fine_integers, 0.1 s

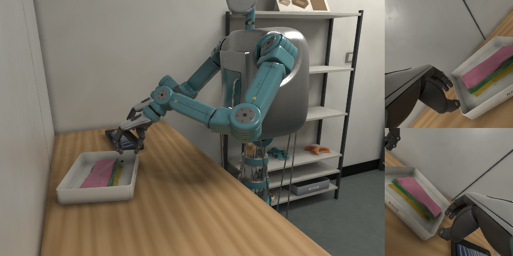R 509 -86 173, 17 -1 -98, 98 -5 17, 36, tips 15 21 124, 21 72 126, 4 72 125. L 566 181 173, 17 -1 -98, -98 5 -17, 35, tips 15 -22 124, 21 -72 126, 4 -72 126. Base. Camera 582 1167 532, -23 -93 -29, -97 24 -2
50879,-8581,17277,21832,20683,1764,3576,1459,2118,12436,2135,7177,12555,396,7210,12542,56642,18118,17257,-20746,21854,-1896,3537,1545,-2153,12440,2133,-7197,12555,393,-7185,12552,0,0,0

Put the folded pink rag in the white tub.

50255,-8914,17577,21834,20682,1759,3996,1559,1918,12436,2135,7477,12555,396,7410,12542,55647,18629,17557,-20742,21861,-1892,3928,1545,-1953,12440,2133,-7397,12555,393,-7385,12552,-8,8,0
